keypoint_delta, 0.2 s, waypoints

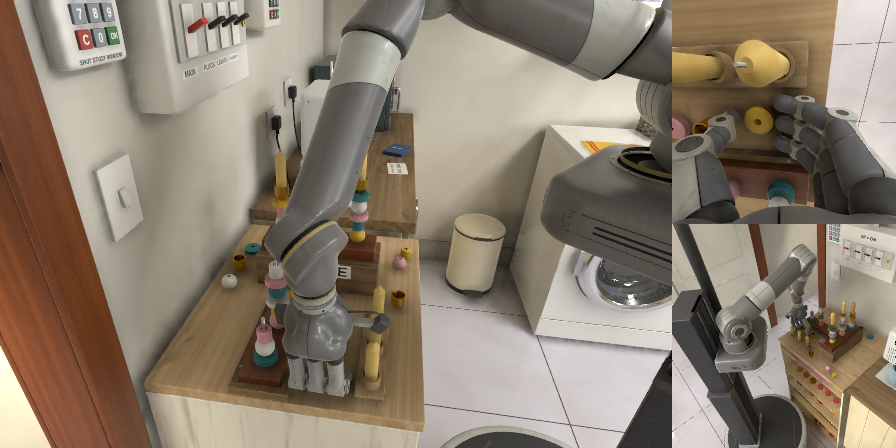R -4 550 482, 10 99 11, -23 13 -97, 49, tips 0 -73 176, 30 -4 167, 0 -1 170, -30 -4 167. Base. Camera 564, 1 48 87, 100 -2 0

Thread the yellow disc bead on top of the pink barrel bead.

R500501501499501494502500505t500510501i500501500m500503502r500500500 B500500500
